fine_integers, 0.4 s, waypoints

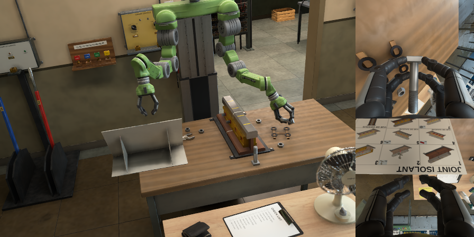R 603 -398 326, 31 0 -95, 0 100 0, 20, tips 18 -18 147, 18 18 147, -18 18 146, -18 -18 147. L 546 392 90, 36 43 -83, 49 66 56, 29, tips 19 21 146, 18 -24 146, -18 -15 144, -18 12 143. Base. Camera 2115 -412 1099, -87 9 -48, 16 98 -12
60291,-39809,32593,11,28287,-37,1966,1849,-1797,14658,1842,1769,14667,-1842,1787,14625,-1842,-1841,14680,54583,39213,9001,8941,26652,8066,2872,1886,2078,14594,1842,-2394,14622,-1842,-1511,14367,-1842,1245,14311,0,0,0

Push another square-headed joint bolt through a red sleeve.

60193,-39822,32641,20,28326,17,1970,1850,-1804,14657,1842,1776,14662,-1842,1708,14606,-1842,-1790,14606,47469,39753,9054,16491,28310,9137,1402,1785,-1321,12594,1842,2507,11322,-1842,2190,12066,-1842,-2252,12111,21,21,-1
